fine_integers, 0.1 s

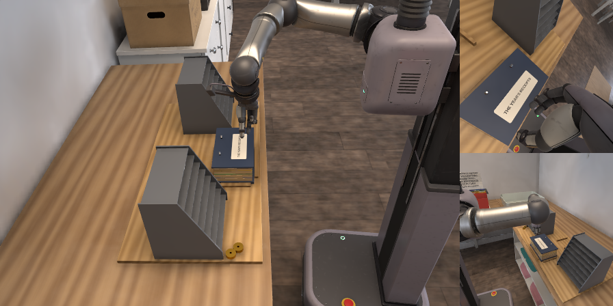R 434 52 925, 3 39 -92, -7 -92 -39, 34, tips 12 16 104, 20 63 105, 5 63 105, -8 34 56. Base. Camera 303 902 1561, 16 -76 -64, -99 -15 -6
43365,5216,92468,-27402,1105,-241,3445,1224,1608,10424,1977,6319,10508,496,6307,10494,-795,3353,5571,0,0,0

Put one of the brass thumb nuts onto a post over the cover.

43314,5847,92550,-28426,-3717,517,3438,1238,1617,10425,1979,6299,10505,499,6291,10491,-794,3354,5583,-4,3,0
